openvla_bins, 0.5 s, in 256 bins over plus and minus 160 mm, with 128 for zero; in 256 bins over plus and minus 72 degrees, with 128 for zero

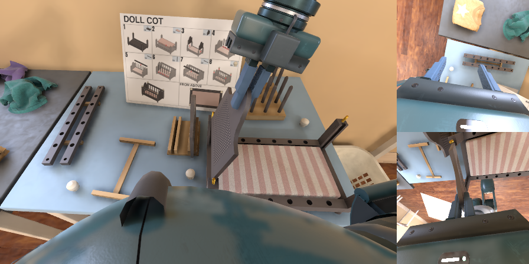R 74 -52 313, -27 76 59, 96 20 19, 8. L -412 -55 300, -38 55 74, 4 -79 61, 75. Base. Head -12 52. Camera 503, 0 -61 -79

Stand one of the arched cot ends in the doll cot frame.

101 128 129 127 146 114 1 128 128 128 128 128 128 174 128 128 128 128 128
